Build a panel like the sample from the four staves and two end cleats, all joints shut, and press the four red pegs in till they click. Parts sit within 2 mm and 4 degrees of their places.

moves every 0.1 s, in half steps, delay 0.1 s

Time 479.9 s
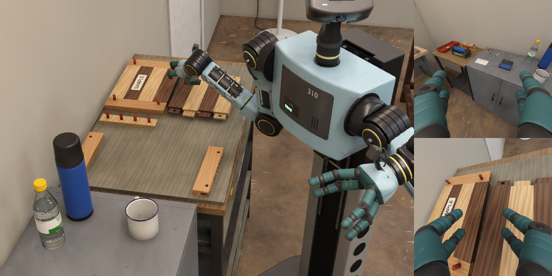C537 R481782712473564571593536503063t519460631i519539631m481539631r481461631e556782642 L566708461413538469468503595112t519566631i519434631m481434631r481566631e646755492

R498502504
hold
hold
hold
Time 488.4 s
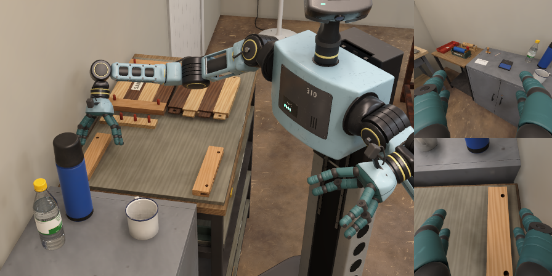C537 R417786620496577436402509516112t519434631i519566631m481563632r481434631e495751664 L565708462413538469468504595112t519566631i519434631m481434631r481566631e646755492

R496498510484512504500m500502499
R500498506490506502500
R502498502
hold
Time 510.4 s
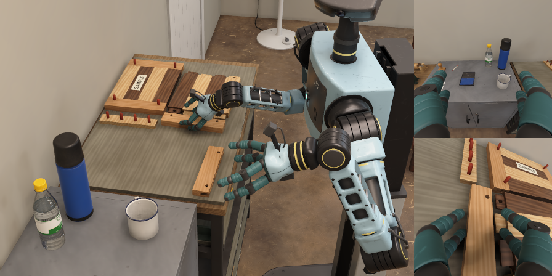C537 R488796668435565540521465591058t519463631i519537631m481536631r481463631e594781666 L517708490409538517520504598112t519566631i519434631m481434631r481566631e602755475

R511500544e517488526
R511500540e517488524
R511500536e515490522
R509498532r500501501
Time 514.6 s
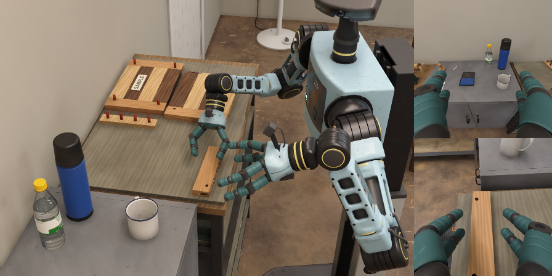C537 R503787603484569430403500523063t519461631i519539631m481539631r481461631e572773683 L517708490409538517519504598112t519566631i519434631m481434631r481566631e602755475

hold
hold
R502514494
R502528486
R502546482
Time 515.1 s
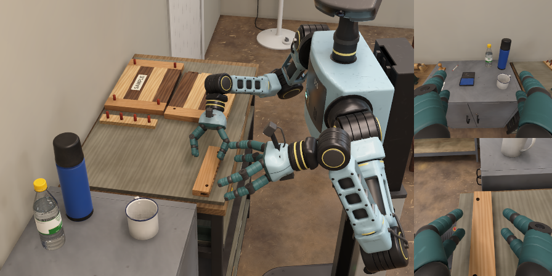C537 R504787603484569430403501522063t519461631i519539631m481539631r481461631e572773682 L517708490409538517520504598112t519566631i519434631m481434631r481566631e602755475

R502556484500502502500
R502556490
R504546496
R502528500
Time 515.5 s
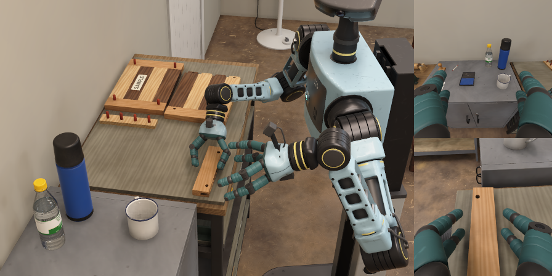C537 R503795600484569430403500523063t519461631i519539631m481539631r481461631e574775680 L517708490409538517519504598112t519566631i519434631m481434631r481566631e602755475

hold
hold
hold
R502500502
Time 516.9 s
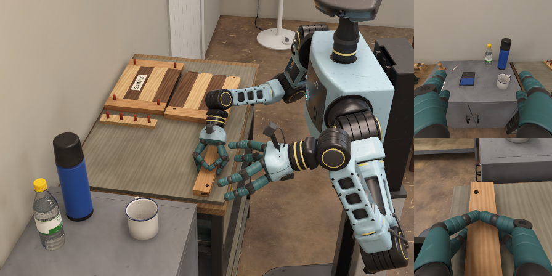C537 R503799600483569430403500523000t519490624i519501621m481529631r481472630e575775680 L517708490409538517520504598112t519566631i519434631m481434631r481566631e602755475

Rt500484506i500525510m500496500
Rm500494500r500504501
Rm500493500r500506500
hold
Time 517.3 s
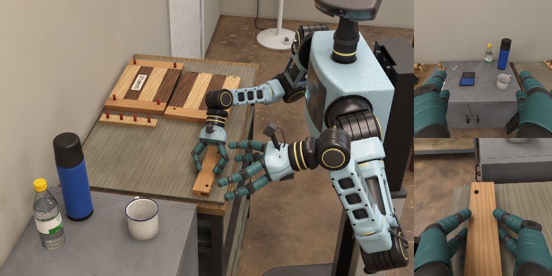C537 R503799600483569430403500523035t519474631i519525631m481531632r481469632e575775680 L517708490409538517520504598112t519566631i519434631m481434631r481566631e602755475

Rm500492499r500507499
Rm500491499
Rm500491498r500508499
Rm500490498r500509498
hold
R502496500m500489498r500510498
R502478500m500489497r500510498
R502456502m500488497r500511498
R500432510500502500500
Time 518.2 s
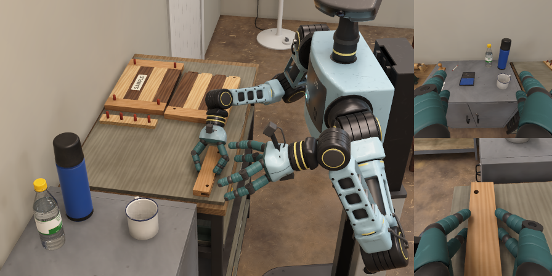C537 R504798599483569430403500523037t519473631i519526631m481530632r481470632e575775680 L517708490409538517520504598112t519566631i519434631m481434631r481566631e602755475

R499420524500506500500m500487497r500512497
R493430552500514500500r500513497
R490450584500524500500m500486497
R487474612500532500500m500486496r500514497
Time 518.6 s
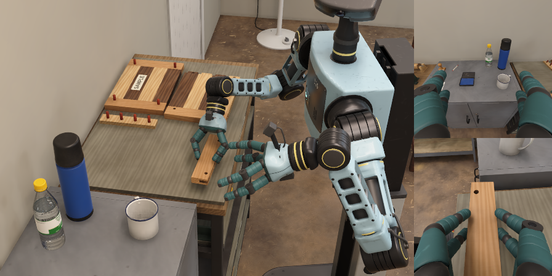C537 R503786604480569431404500528037t519473631i519526631m481530632r481470632e574773684 L517708490409538517520503598112t519566631i519434631m481434631r481566631e602755475

R485488630500538500500m500485496
R484496640500540500500r500515496e577476538
R484498642500542500500m500484496e579480526
R486500644502542500500r500516496e574482516
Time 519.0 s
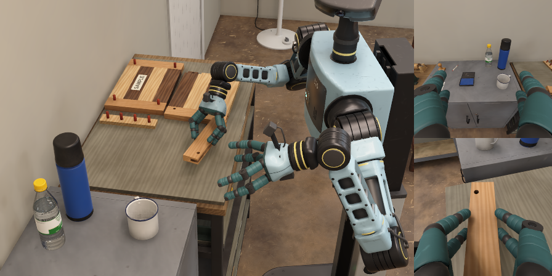C537 R500784622468569435410501544037t519473631i519526631m481530631r481470632e583769690 L517708490409538517520504598112t519566631i519434631m481434631r481566631e602755475

R488502644502542500500m500483496
R492502646502542500500r500517496
R494502646502542500500m500482496
R496500648502542500500m500482495r500518495
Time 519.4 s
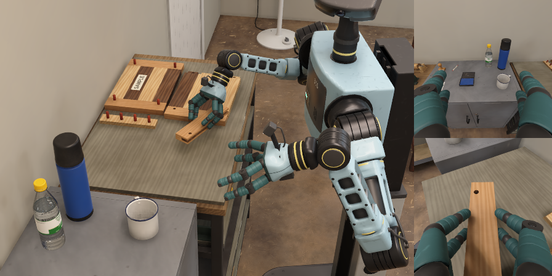C537 R497784646454569444423501564037t519473631i519526631m481530631r481470631e594767692 L517708490409538517520504598112t519566631i519434631m481434631r481566631e602755475

R498500646502542500500m500481495
R502502646502544500500r500519495
R506502646502544500500m500480495
R510502646502542500500r500519495
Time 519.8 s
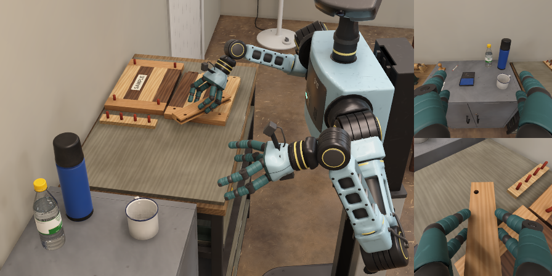C537 R496784670443569456440501580037t519473631i519526631m481530631r481470631e602766691 L517708490409538517520504598112t519566631i519434631m481434631r481566631e602755476

R512500646500542500500r500520495
R514500646500542500500m500479494
R518502646500542500500r500521495
R520502646502542500500m500478494r500521494
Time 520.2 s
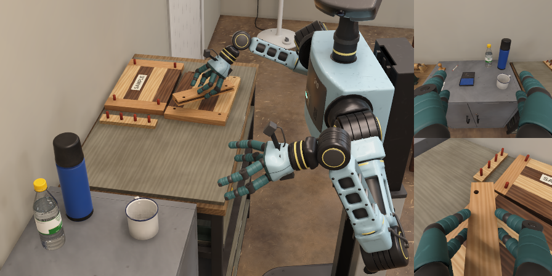C537 R498784696433569472462501593037t519473631i519526631m481530631r481470631e605765690 L517708490409538517520504598112t519566631i519434631m481434631r481566631e602755475

R522502644502542500500
R524500643502542500500m500477494r500522494
R526500643502542500500
R530500643502542500500m500476493r500523494
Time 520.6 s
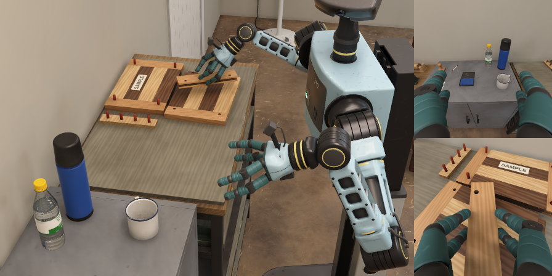C537 R501784720429569488484501599037t519473631i519526631m481530631r481471631e605765691 L517708490409538517520504598112t519566631i519434631m481434631r481566631e602755475

R532500641502542500500
R532500641502542500500m500475493e489486522
R531504637502540500500r500524493
R529518619502536500500
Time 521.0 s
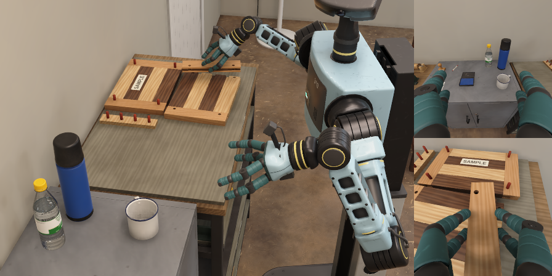C537 R505784740428569502504501600037t519473631i519526631m481529631r481471631e603764693 L517708490409538517520504598112t519566631i519434631m481434631r481566631e602755475

R524534597500530500500m500474492r500525493
R518548562
R511552534502512498500r500526493
R506540514m500473492r500526492
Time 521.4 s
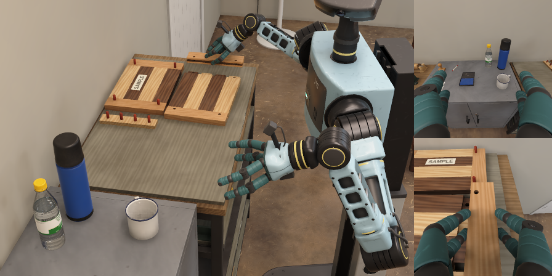C537 R509789758429569515521501598037t519473631i519526631m481529631r481471631e600763695 L517708491409538517520504598112t519566631i519434631m481434631r481566631e602755475

R504522504r500527492
Rm500472491
R502502498500500500500
Rr500528492
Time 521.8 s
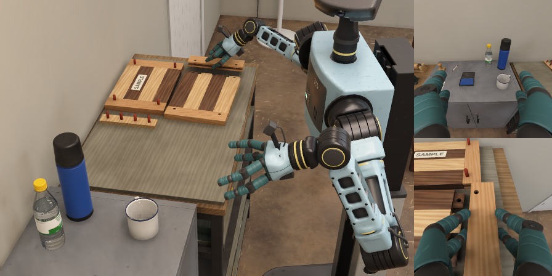C537 R509793760430569517523500597037t519473631i519526631m481529631r481471631e600763695 L517708491409538517520504598112t519566631i519434631m481434631r481566631e602755475

Rm500471491r500528491
R502506500
R500518498m500471490r500529491
R500528498m500470490
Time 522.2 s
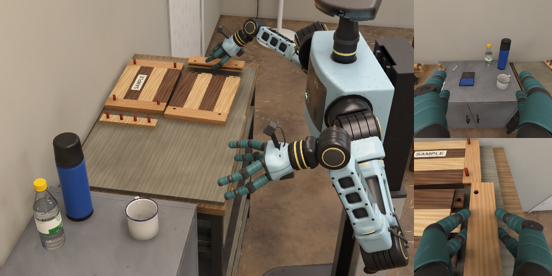C537 R509794759430569516523500597037t519473631i519526631m481529631r481471631e600764694 L517708491409538517520504598112t519566631i519434631m481434631r481566631e602755475

R500532498r500529490
R502524500r500530490
R502514500500500502500m500469489
hold
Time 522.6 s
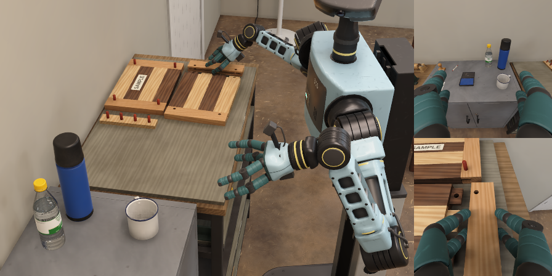C537 R509799759430569516523500597037t519473631i519526631m481529631r481471631e599765694 L517708491409538517520504598112t519566631i519434631m481434631r481566631e602755475

R502500498m500468489r500531489
hold
Rm500468488
Rr500532489
Rm500467488
Rr500532488
Rm500467487r500533488
Rm500466487
hold
Rr500534487
Rm500465486
hold
Rt500494500i500507500m500470489r500529489
Rt500490500i500510500m500474491r500525491
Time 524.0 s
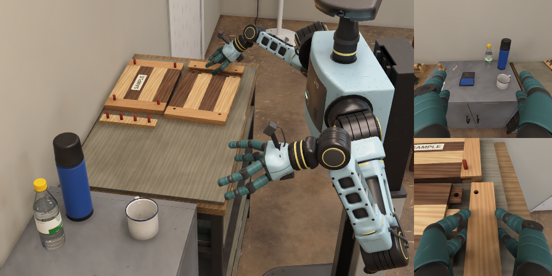C537 R509799759429569516523500597037t519473631i519527631m481529631r481471631e599765693 L517708490409538517520504598112t519566631i519434631m481434631r481566631e602755475

Rm500476491r500523492
R502498498m500477492r500522492
Rm500478492r500521493
Rm500480493r500520493
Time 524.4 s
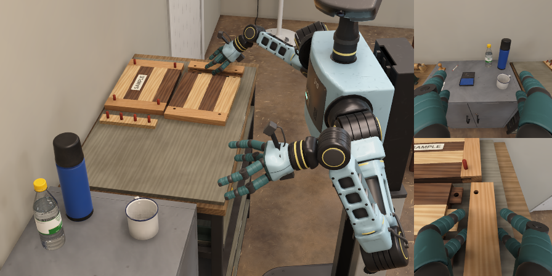C537 R509799759429569516523500597055t519464631i519535631m481529631r481470631e599765693 L517708490409538517520504598112t519566631i519434631m481434631r481566631e602755475

Ri500501500m500481493r500518494
Rm500482494r500517495
Rm500484495r500516496
Rm500485496r500515496
Rm500486497r500514497
Rm500488497r500512497
Rm500489498r500511498
Rm500490498r500510498
Rm500491499r500509499
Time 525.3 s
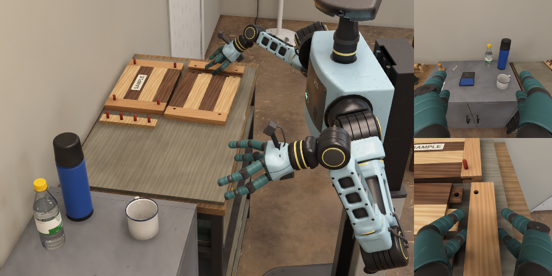C537 R509799759429569516523500597057t519464631i519536631m481531630r481470630e599765693 L517708491409538517520504598112t519566631i519434631m481434631r481566631e602755475

Rm500493499r500507499
Rm500494499r500506499
Rm500495499r500505499
Rm500496500r500504500
Rm500497500r500503500
Rm500498500r500501500
Rm500499500r500501500
Rm500501500r500499500
Rr500499500
Rm500502500r500498500
Rm500503500r500497500
Rm500504500r500497500
Rm500504500r500497500
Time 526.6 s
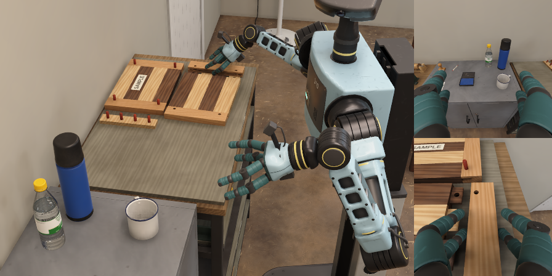C537 R509799759429569516523500597057t519464631i519536631m481533631r481466631e599765693 L517708490409538517520504598112t519566631i519434631m481434631r481566631e602755475

Rr500497500
hold
hold
R502498502494500500500
R502496504486500502500
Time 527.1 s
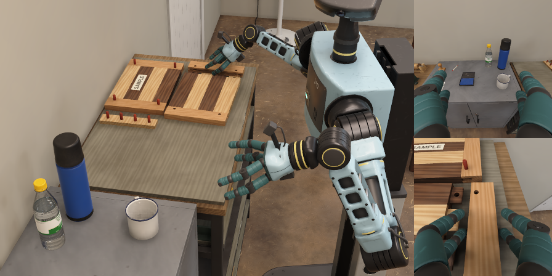C537 R509799759429569516523501597057t519464631i519536631m481536631r481463631e599765693 L517708490409538517520504598112t519566631i519434631m481434631r481566631e602755475

R502492508474500507500
R502488510464500509500
R502486510458500509500
R502486506460500509500
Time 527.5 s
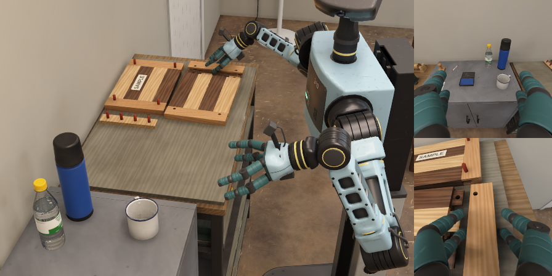C537 R510798760427568504522519596057t519463631i519536631m481536631r481463631e595763697 L517708490409538517520504598112t519566631i519434631m481434631r481566631e602755475

R500488492466500509500
R495492476476500507500
R493494462486500504500
R491496452
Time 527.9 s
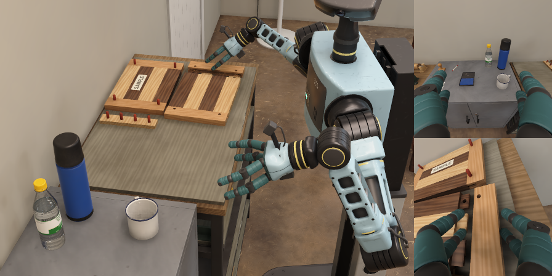C537 R509796758424565494522534592057t519463631i519536631m481537631r481463631e593762698 L517708491409538517520504598112t519566631i519434631m481434631r481566631e602755475

R491498450496500500500
R491498452
R491500458e518510484
R493498464
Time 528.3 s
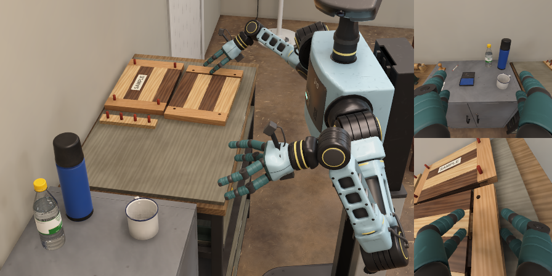C537 R507796751424565493522536591057t519463631i519536631m481537631r481463631e595765695 L517708490409538517519504598112t519566631i519434631m481434631r481566631e602755475

R495498476
Rm500498501
Rm500495501
Rm500494501
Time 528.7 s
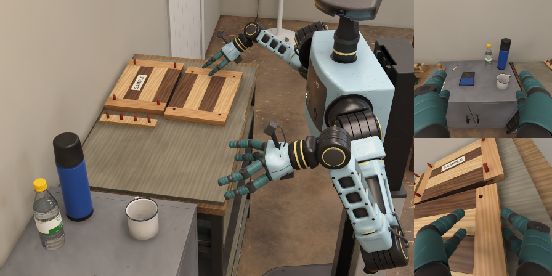C537 R507796747424565493522536591057t519463631i519536631m481541631r481463631e597766693 L517708491409538517520504598112t519566631i519434631m481434631r481566631e602755475

Rm500493500
Rm500492500
Rm500492500
Rm500492500
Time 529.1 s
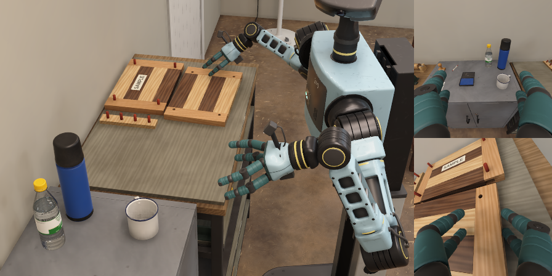C537 R507796747424565492522536591057t519463631i519536631m481540631r481463631e597766693 L517708491409538517520504598112t519566631i519434631m481434631r481566631e602755475

Rm500492499
Rm500492499
Rm500492499
hold
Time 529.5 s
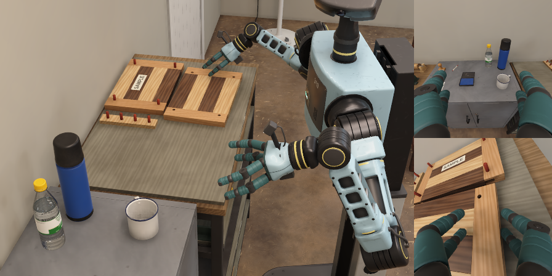C537 R507796747424565492521536591057t519463631i519536631m481537631r481463631e597766693 L517708491409538517519504598112t519566631i519434631m481434631r481566631e602755475

hold
hold
R502478506t500511500i500489500m500498500r500511500
R502456512t500512500i500488500m500499500r500512500
R498434506502498500500t500512500i500488500m500500501r500512500
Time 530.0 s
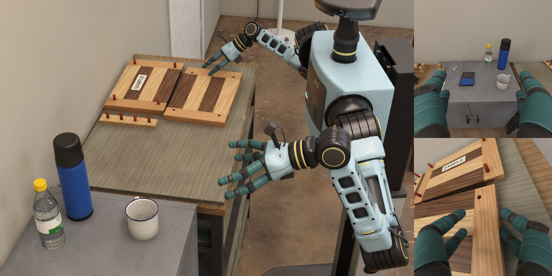C537 R507795748424565492521536591049t519468631i519533632m481536631r481467631e597766693 L517708491409538517519504598112t519566631i519434631m481434631r481566631e602755475

R492428492504496500500t500505500i500492500m500499500r500508500
R475442465506490500500t500508497i500487496m500483497r500512497
R458464437508482500500t500505500i500495500m500495500r500504500
R440484411512476502500m500488500r500503500
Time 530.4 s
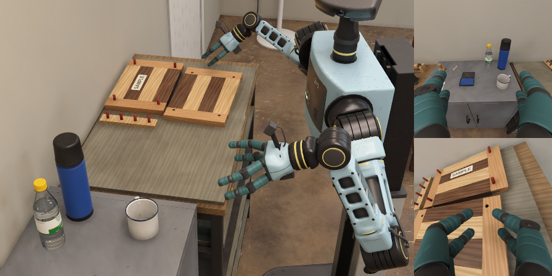C537 R504784745425565491519534592025t519479630i519520630m481530631r481479630e597763695 L517708491409538517519504598112t519566631i519434631m481434631r481566631e602755475

R429494396514472502500t500504499i500491498m500491498r500508498
R425500386514470502500t500517493i500472487m500471489r500527488
R425500382514468504500t500499500i500501500m500496500r500499501e480504500
R425502382514468504500m500501502
